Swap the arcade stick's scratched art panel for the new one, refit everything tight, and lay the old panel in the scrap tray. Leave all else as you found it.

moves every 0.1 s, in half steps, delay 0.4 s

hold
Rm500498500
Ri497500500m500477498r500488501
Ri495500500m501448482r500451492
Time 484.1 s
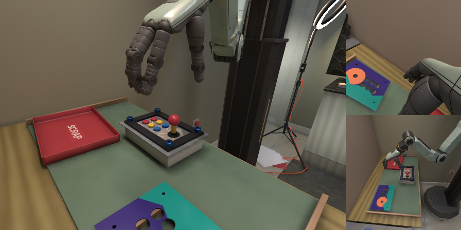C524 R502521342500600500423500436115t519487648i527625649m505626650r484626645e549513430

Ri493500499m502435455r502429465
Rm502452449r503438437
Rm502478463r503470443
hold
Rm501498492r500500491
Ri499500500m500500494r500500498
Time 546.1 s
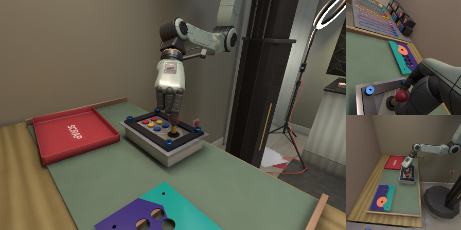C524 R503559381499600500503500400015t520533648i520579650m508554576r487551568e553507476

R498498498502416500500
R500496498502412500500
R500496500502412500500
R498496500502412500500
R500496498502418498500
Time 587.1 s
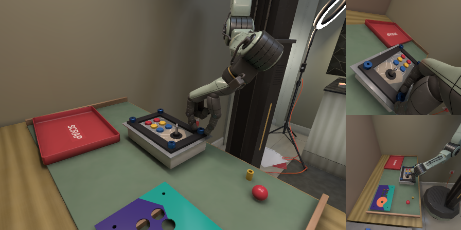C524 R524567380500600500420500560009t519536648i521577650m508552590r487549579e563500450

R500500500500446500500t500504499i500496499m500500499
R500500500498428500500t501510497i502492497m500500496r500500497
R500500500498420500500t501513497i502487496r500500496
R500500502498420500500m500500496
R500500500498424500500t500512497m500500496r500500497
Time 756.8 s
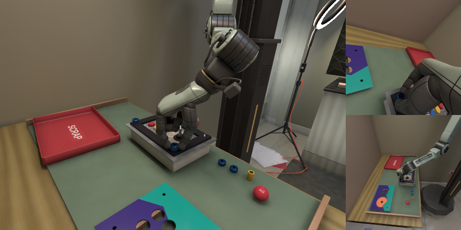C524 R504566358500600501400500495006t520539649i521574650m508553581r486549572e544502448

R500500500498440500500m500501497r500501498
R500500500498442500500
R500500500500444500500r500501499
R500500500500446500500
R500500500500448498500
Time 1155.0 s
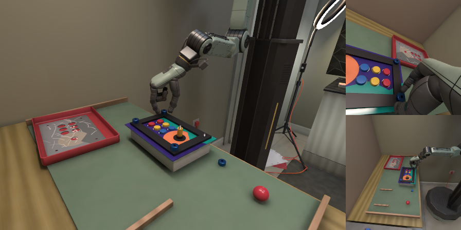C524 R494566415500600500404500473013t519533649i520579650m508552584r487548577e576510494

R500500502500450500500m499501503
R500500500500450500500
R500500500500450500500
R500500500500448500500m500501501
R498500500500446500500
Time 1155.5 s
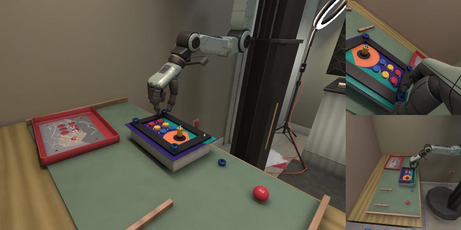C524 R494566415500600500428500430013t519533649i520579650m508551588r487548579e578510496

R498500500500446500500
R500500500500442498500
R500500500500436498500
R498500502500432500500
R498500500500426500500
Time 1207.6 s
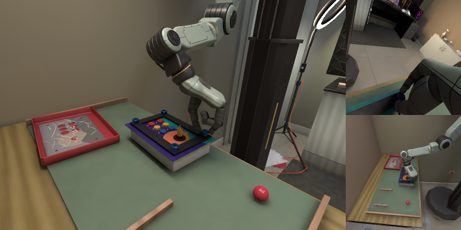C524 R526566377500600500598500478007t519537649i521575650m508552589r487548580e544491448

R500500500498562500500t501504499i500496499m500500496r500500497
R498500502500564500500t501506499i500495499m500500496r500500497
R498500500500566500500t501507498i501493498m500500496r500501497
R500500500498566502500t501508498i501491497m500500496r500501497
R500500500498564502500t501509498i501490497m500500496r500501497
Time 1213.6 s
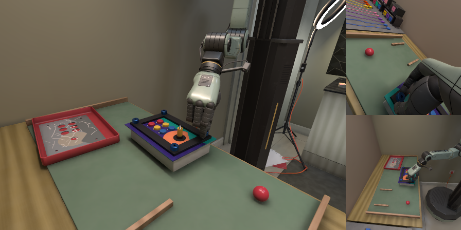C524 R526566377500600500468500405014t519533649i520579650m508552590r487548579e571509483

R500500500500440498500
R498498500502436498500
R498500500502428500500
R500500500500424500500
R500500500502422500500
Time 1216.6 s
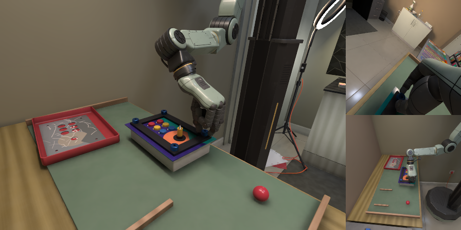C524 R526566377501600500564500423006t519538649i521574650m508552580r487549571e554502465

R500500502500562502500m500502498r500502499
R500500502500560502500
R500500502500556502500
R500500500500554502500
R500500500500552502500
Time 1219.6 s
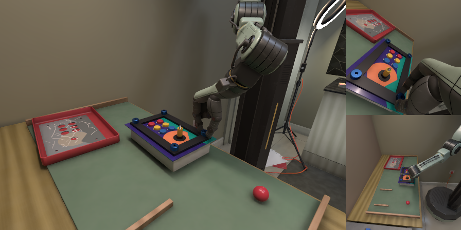C524 R526566377499600500447500585007t520538649i521573650m508554575r487552568e565489435

R500500500500496500500t500500499i501500500m500500499r500501499
R500500502500490500500t500499500i500501500
R500500502500484500500t500499500
R500500500500466500500t500499500i499501500
R500500500500446500500t500499500i500502500
R500500500500432500500t500497500i499504500
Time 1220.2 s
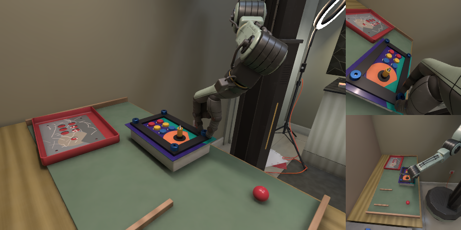C524 R526566377500600500444500583009t520536649i521575650m508554576r486552568e565489436

R500500500498420500500i500503500
R500500502498416500500m500499505r500498504
R500500502498418500500r500497508
R500500500498420500500m500499510r500497508
R500500500498422502500m500500506r500498507
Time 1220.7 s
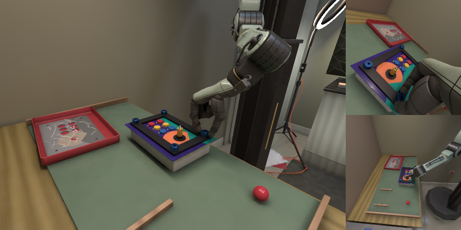C524 R526566377501600500409500542014t520533649i521578650m508554575r487552568e570500452

R500500500498430502500m500501505r500499505
R500500500498436500500m500500503
R500500498498438498500t499501500m500500503
R500500498498442500500
R500500500498446500500m500500502
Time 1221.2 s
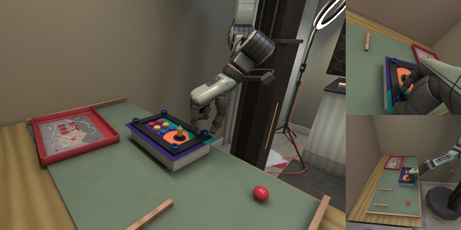C524 R526566377500600501405500469014t520533649i521579650m508553585r487548578e573508474

R500500500498448498500m500500502
R498500500498450498500
R498498500498450500500
R500500500498450500500
R500502500500450498500
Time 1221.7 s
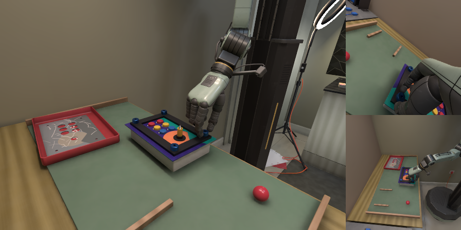C524 R527567377500600501435501424013t519534649i521579650m508553589r487548579e573509483

R500500500500448498500
R500498500500448500500
R500500500500446500500
R498500500500442500500
R498500500500440500500
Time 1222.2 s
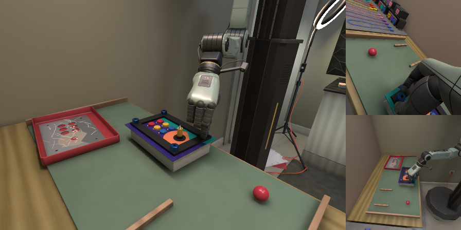C524 R526566377500600500479500402013t519534649i521579650m508553589r487548579e570509483

R500500500500438498500
R500500500502432498500
R498500500502426500500
R498500500502422500500
R498500500502418500500
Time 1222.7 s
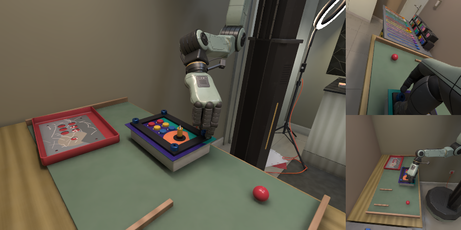C524 R526566377500600500529500404013t519534649i521579650m508553589r487548579e562506474

R500500500502416500500
R500498500502422500500
R500498500502434500500
R500498500502458500500
hold
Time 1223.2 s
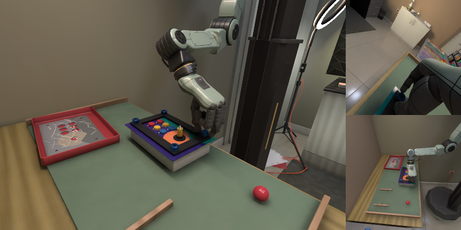C524 R526567377500600499590500456013t519534649i521579650m508553589r487548579e547496455

R500500502502498500500
hold
hold
Rt500502500i499499500
R500500500500502500500t500505500i500495500
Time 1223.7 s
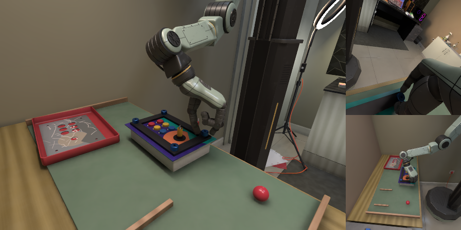C524 R526566377500600500599500487013t519534649i521579650m508553589r487548579e542488445

Rt500506500
R500500502500504500500t500505500i501494500
R500500500500510500500t500501500i500498500
R500500500500514500500t501505498i501494498m500500499r500500499
R500500500500520500500t502511497i502490497m500499496r500500497
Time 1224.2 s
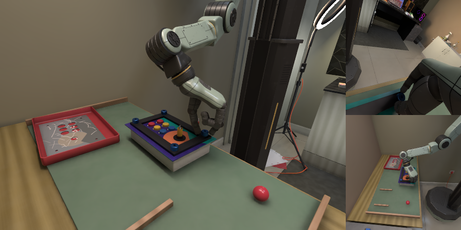C524 R526566377500600500599500487008t519537649i521576650m508553589r487548579e542489445

R500500500500530500500t502514496i502487496r500500496
R500500500500542500500m500500496
R500500500498550500500t502514496m500500496r500500497
R500500500498558500500m500500496r500500497
R500500500500562502500m500500496r500500497
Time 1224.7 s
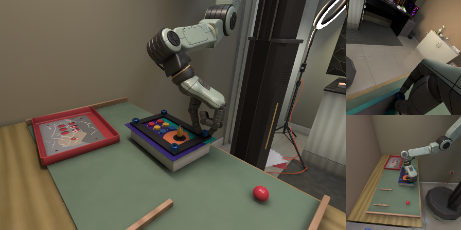C524 R526566377500600501595500469006t519538649i522574650m508552586r487548577e545492450

R500500500500564502500m500500496r500501497
R500500500498566500500i502487496m500500496r500501497
R500500502498566500500
R500500500500564500500m500501497r500501497
R500500500500564502500
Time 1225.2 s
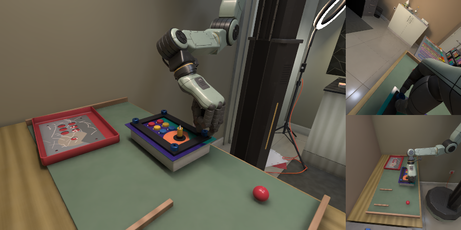C524 R526566377500600501564501423006t519539649i521574650m508553580r487548572e554502465

R500500500500562502500
R500500500500560500500m500501499r500502499
R500500502500558500500
R500500500500554502500
R500500500500552502500
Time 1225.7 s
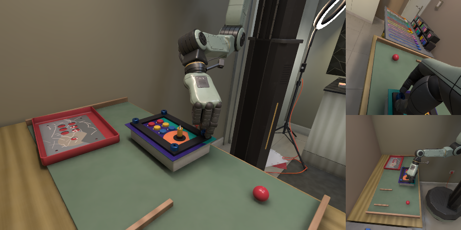C524 R526566377500600501502501400006t519539649i521574650m508554576r487550568e566508478

R500500502500552502500
R500500500500552500500
R500500500500552500500
R500500502500552500500
R500500500500552500500
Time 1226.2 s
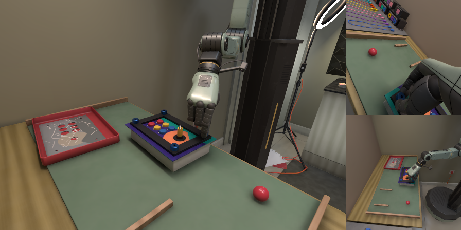C524 R526566377500600500456500410006t519539649i521574650m508554576r487552568e572509484

R500500500500556500500
R500500500500558502500
R500500500502560500500
R498500500502564500500
R498500500502566500500
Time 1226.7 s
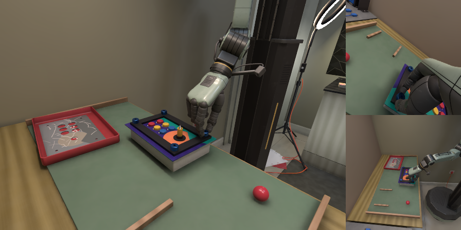C524 R526567377500600499414500448006t519539649i521574650m508554576r487552568e573509481

R500500500500566500500
R500500502500566500500
R498500502502566500500
R498500500502564498500
R500500500502564498500
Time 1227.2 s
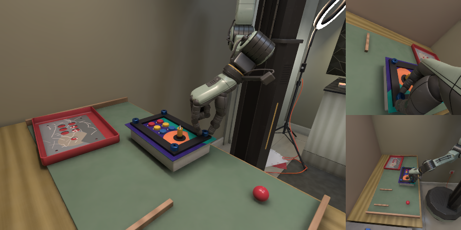C524 R526567377500600499400500508007t519539649i521574650m508554576r487552568e573505466

R500500500502566500500
R500500500500566500500
R500500502500558498500t503513496
R498500502502544498500
R498498502502528500500
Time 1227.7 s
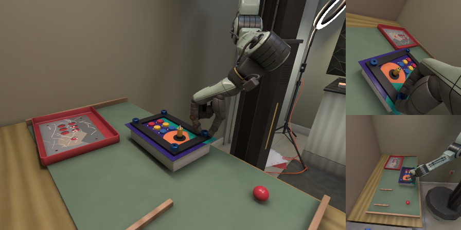C524 R526567377499600500420500561007t519538649i521573650m508554576r487552568e569496446

R500498500500512500500
R500500500
hold
Ri501489497
R498500500500498500500t501506499i501495499
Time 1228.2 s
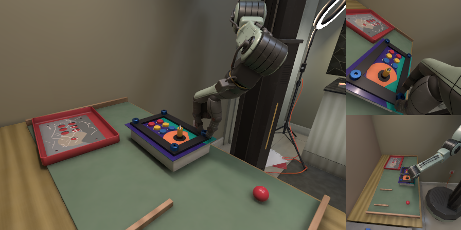C524 R526567377499600500447500585007t520538649i521573650m508554576r487552568e565488435

R498500500500496500500t499500500i501500500
R500500502500490500500t500499500i501500500
R500500502500484500500i500501500
R500500500500468500500t500499500
R500500500500446500500t500499500i499502500
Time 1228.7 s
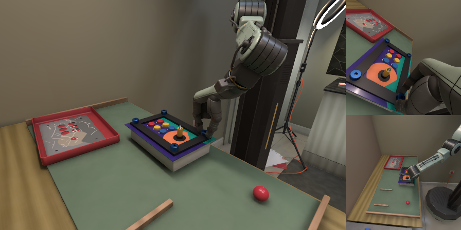C524 R526567377500600500445500584009t520537649i522574650m508554576r487552568e565489435

R502500502500430500500t500497499i499503499
R500500502498420500500
R500500500498416500500t500498500i500502500m500500501r500499501
R500500500498418500500m500498505r500498506
R500500500498420500500m500498509
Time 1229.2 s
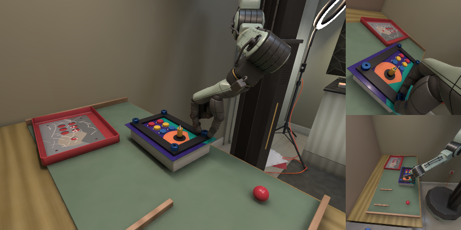C524 R526567377500600501413500549012t520534648i521577650m508554576r487552568e569497447

R500500500498424500500t499501500i499500500m500497507r500499506
R500500500498430502500m499500507r500499506
R500500500498436500500m499501506r500499506
R500500500498438500500i500501500
R500500500498442500500
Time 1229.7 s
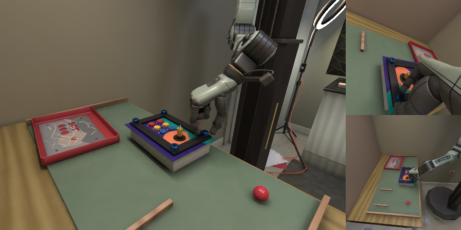C524 R526567377501600501402501482013t520533649i521578650m509552583r487550574e573507471

R500500500498446498500m500500501
R500500498498448498500
R500500500498448500500
R500500500498450500500
R500500500498450498500
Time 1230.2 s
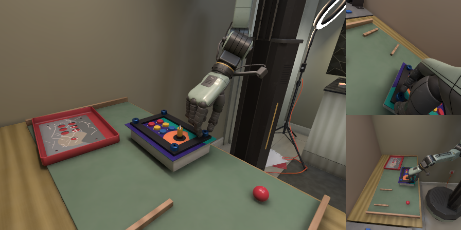C524 R526567377500600501428501431014t519534649i521579650m508553589r487549579e573509482

R500500500500448498500
R498500500500448500500
R498500500500448500500
R500500500500446500500
R500500500500442500500
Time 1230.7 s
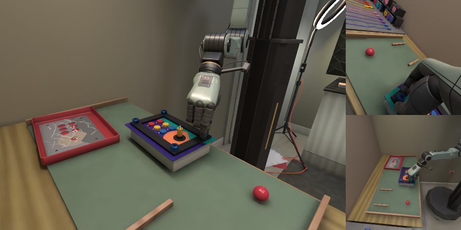C524 R526567377500600500470500405014t519534649i521580650m508552589r487549579e571509483

R500500500500442498500
R498500500500438498500
R500500500502430500500
R500500500502426500500
R498500500502424500500
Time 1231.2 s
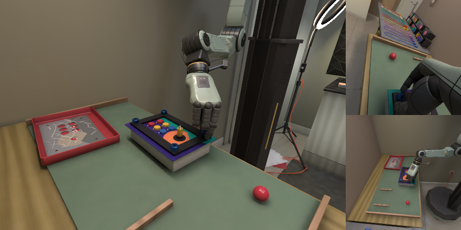C524 R526567377500600500522500403014t519534649i521580650m508552589r487549579e564507476

R498500500502420500500
R500500500502416500500
R500500500502422500500
R500498500502434500500
R500498502502458500500
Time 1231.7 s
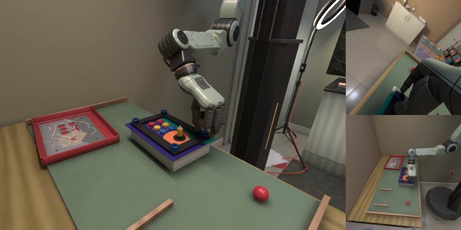C524 R526567377499600499586500448014t519534649i521580650m508552589r487549579e550499459

R500498502502484500500
hold
hold
Rt500501500i500499500
R502502500500502500500t500504500i500496500
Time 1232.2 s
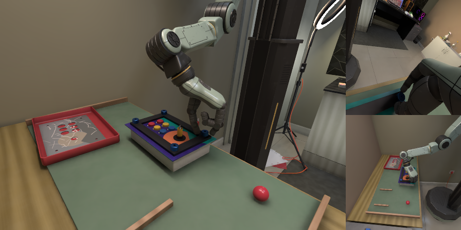C524 R526566377500600500599500488014t519534649i521580650m508552589r487549579e542489445

R502502500500504500500t500505500i500495500
R500500500500504500500i500495500
R498498500500508500500t500499500i501495500
R500500500500514500500t500501500i500498500
R500500500500522500500t501505498i501494498m500500499r500500499
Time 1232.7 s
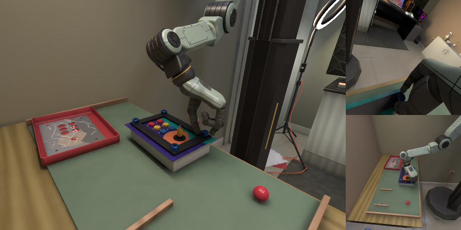C524 R526567377500600500599500486010t519536649i521577650m508552589r487549579e543489445

R498500500500530500500t501510498i501491497m500500496r500500496
R498500502500540500500t501512497i502489496
R498498500500550500500m500500496r500500496
R500500500498558500500t502508498i501490497m500500496r500500497
R500500500498562500500t502509498i501489497m500500496r500500497
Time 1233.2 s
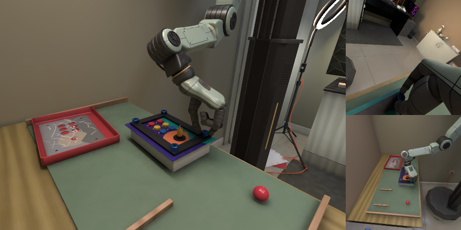C524 R526567377500600500594500465006t519538648i521574650m508553587r487549577e545493450

R500498502500564500500i501491498m500500496r500500497
R500500500500566502500t503510497i502489497m500500496r500501497
R500500500498566502500t503511497i502487496r500501497
R500500502498566500500m500500497r500501497
R500500502500564500500m500501497r500501497
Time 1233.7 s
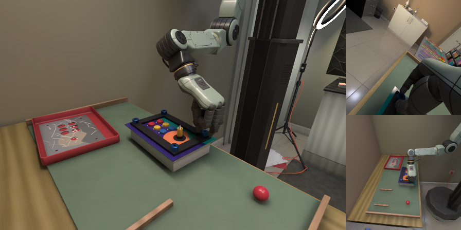C524 R526567377500600501559500419006t518539648i521574650m508553581r487549572e554502465

R500500500500562502500
R500500500500558502500
R500500502500556502500m500500499r499501499
R500500502500556500500
R500500502500554500500
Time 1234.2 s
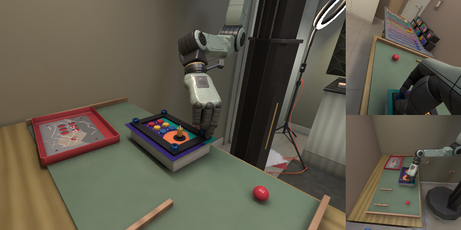C524 R526567377500600500501500400006t519539648i521574650m508554577r487551568e566508479

R500500502500552502500
R500498502500550502500
R500500502500550500500
R500500502500552500500
R500498502500554500500
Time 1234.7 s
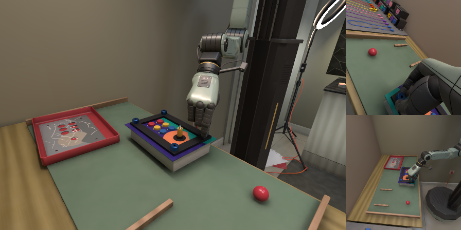C524 R526567377500600500451500413006t519539648i521574650m508554576r486551567e572509484

R500500502502556500500
R500500500502558500500
R500500500500560500500
R500498502500564500500
R500498502502566500500
